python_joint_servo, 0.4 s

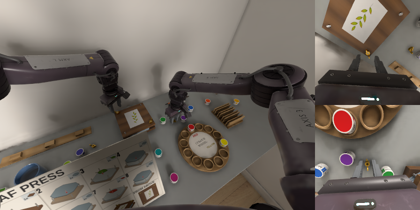R joints 95 22 -117 78 -66 10 115, 546 -127 14, 0 0 -100, -53 85 0, 26. L joints 110 24 -125 79 -70 17 19, 582 198 106, 6 9 -99, -83 56 0, 42. Torso joints 690. Base. Camera 137 -4 601, 67 -4 -74, -6 -100 0
right.servo_j([1.665, 0.376, -2.044, 1.359, -1.154, 0.171, 2.013])
right.gripper.move(0.026)
left.servo_j([1.928, 0.423, -2.186, 1.375, -1.215, 0.300, 0.325])
left.gripper.move(0.042)
torso.move(0.690)
base.move(0.000, 0.000, 0.000)

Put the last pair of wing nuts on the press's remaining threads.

right.servo_j([1.669, 0.377, -2.041, 1.359, -1.160, 0.175, 2.012])
right.gripper.move(0.000)
